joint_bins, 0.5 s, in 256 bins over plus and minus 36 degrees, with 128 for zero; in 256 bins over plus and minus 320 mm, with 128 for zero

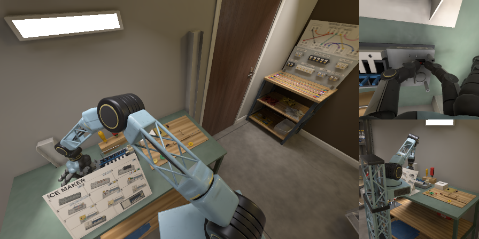R joints -37 60 25 77 -21 46 -46, 539 659 80, -7 10 -99, -34 93 12, 8, tips 0 -8 174, 30 125 156, 0 23 180, -30 127 155. Torso joints 632. Base. Camera 20 184 928, 71 -17 -69, -24 -97 0

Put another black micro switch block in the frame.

129 125 129 129 129 130 128 19 128 128 128 128 128 128 128 128 128 128 128 128 128 128 128 128
